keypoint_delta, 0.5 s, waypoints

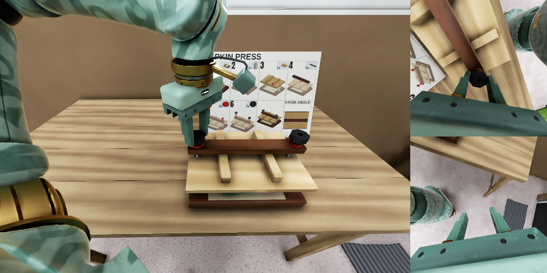R 393 208 -113, -2 91 42, 86 -20 47, 50. L -19 201 234, -1 100 -1, -65 -1 -76, 37. Base. Head 34 41. Camera 356, 0 66 75, 100 0 0

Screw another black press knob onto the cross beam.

R500500500 L500500500488501522510501479 B500500500 E499500
